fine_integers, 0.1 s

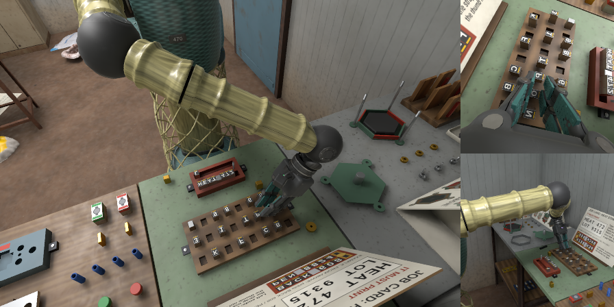R 774 149 909, 10 -55 -83, -99 -17 -1, 19. Base. Camera 1083 15 1529, -64 9 -76, 22 97 -6
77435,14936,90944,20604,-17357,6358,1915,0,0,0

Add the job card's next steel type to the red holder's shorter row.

77458,14932,92167,20613,-17361,6360,831,4,1,-1
